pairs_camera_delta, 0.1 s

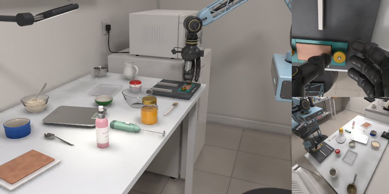R 231 -98 1541, 0 94 34, 36 -32 88, 32, tips 0 -29 176, 30 26 178, 0 27 178, -30 26 178. Camera 492, 0 -94 -34

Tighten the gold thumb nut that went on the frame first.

position x=+0 y=+1 z=+0 rotation rx=+0.0 ry=-19.0 rz=-7.0 grip=+1 thumb thumb_x=+0 thumb_y=+0 thumb_z=+0 index index_x=+0 index_y=+0 index_z=+0 middle middle_x=+0 middle_y=+1 middle_z=+0 ring ring_x=+0 ring_y=+0 ring_z=+0
